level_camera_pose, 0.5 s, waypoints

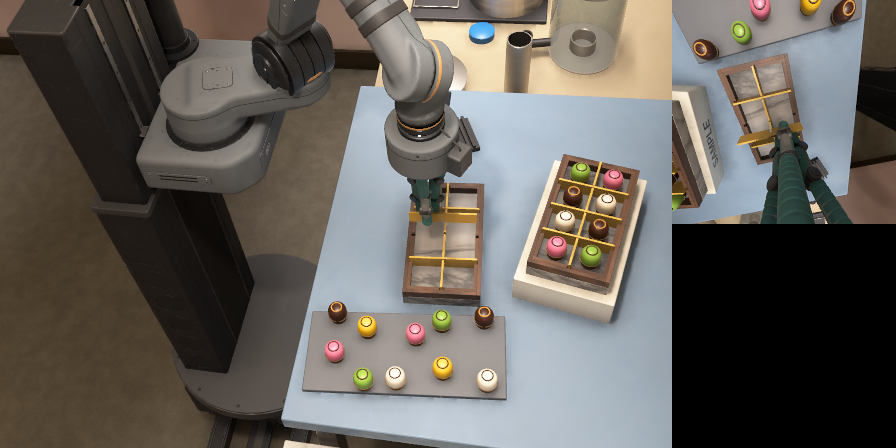R 20 1009 771, 1 100 2, -93 2 -38, 8. Base. Camera 1947, -10 80 60, 99 12 0
R505752443501600502407502462008 B500500500

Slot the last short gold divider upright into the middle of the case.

R505756442500600500408500462000
